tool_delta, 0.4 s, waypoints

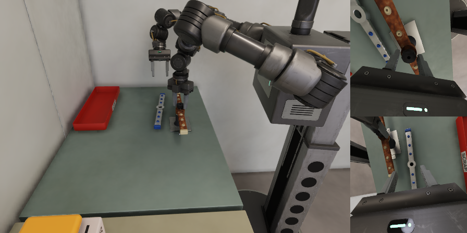R -74 397 1101, 3 87 -48, -100 0 -7, 61. L 27 483 924, 1 100 -1, 84 -1 -55, 46. Base. Camera 1442, 0 51 86, 100 -1 0

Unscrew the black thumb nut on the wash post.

R500500500 L501501500500500597500 B500500500
